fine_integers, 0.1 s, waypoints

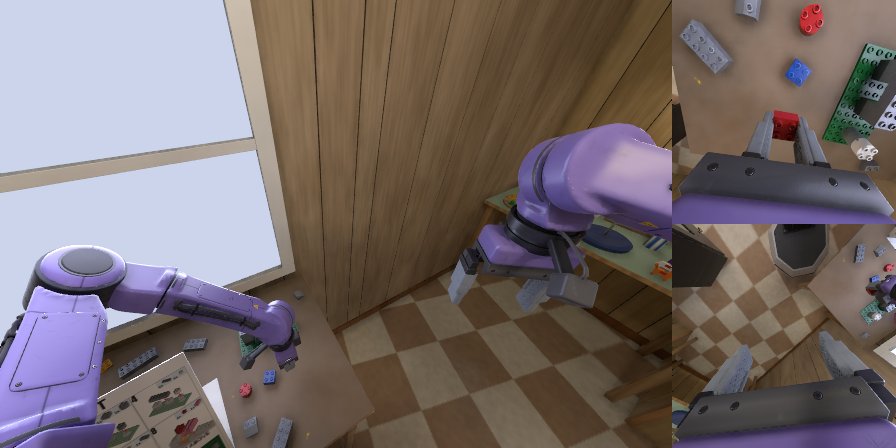R 373 -201 488, 0 0 -100, 0 100 0, 94. L 385 186 88, 0 0 -100, 80 60 0, 31. Base. Camera 136 11 793, 78 10 -61, 13 -99 0
37303,-20130,48841,-24,31406,20,9400,38505,18599,8774,14025,28105,-33,3101,0,0,0

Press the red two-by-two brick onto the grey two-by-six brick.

37397,-20106,48873,-30,31406,5,9400,42671,25205,10774,13626,28315,-27,1963,-2,-3,1
